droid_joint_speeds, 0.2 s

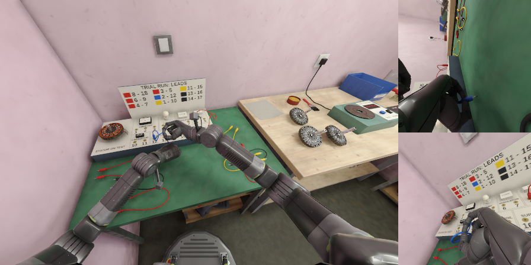R joints 43 13 -53 94 54 -37 68, 472 159 1042, -21 91 -35, 98 21 -4, 0, tips 18 38 106, 21 51 108, 6 45 63, -10 43 56, -22 42 51. L joints 12 28 -29 111 19 -49 -41, 494 147 877, 65 23 -72, -40 91 -6, 0, tips 17 -35 106, 19 -56 108, 6 -44 66, -10 -40 58, -21 -40 53. Torso joints 362. Base. Head 0 45. Camera 75 1 1456, 70 0 -71, 0 -100 0

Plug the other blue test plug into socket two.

[0.00, 0.00, 0.00, 0.00, 0.00, 0.00, 0.00, 0.92, -0.006, -0.055, 0.013, -0.008, 0.071, 0.011, 0.000, 0.001, 0.030, 0.000, -0.006, 0.027, 0.002, -0.006, 0.016, 0.00, 0.00, 0.00, 0.00, 0.00, 0.00, 0.00, 1.00, 0.000, 0.000, 0.000, 0.000, 0.000, 0.000, 0.000, -0.003, -0.007, 0.000, 0.000, 0.000, -0.001, -0.002, -0.005, 0.000, 0.000, 0.000, 0.00, 0.00, 0.00]
